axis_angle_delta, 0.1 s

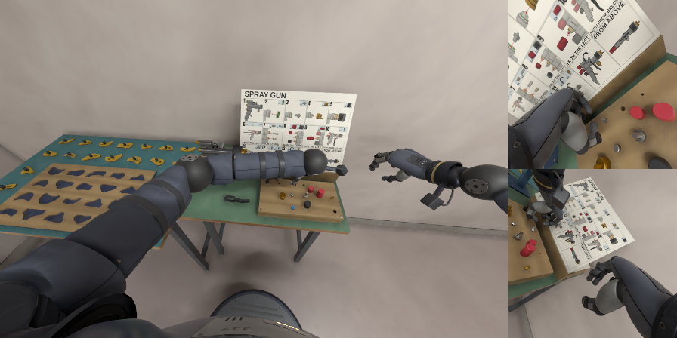R 546 -362 972, 41 1 -91, 72 61 33, 30, tips 15 24 125, 24 69 126, 6 69 125, -10 40 66, -22 39 59. L 566 -88 876, -1 17 -99, -100 -3 0, 8, tips 18 -30 106, 18 -64 108, 7 -43 74, -10 -40 66, -22 -39 59. Base. Camera 129 9 1394, 67 8 -74, 12 -99 0

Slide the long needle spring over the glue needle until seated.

right position: 0.0 0.0 0.0; gripper: 3.0; thumb: 0.0 0.0 0.0; index: -0.1 0.1 0.0; middle: 0.0 0.0 0.0; ring: 0.0 0.0 0.0; little: 0.0 0.0 0.0
left position: 0.0 0.1 -0.2; rotation: -0.81 0.39 0.44 0.2; gripper: 0.9; thumb: 0.0 0.0 0.0; index: 0.0 0.0 0.0; middle: 0.0 0.0 0.0; ring: 0.0 0.0 -0.1; little: 0.1 0.0 0.0
base: 0.0 0.0 0.0
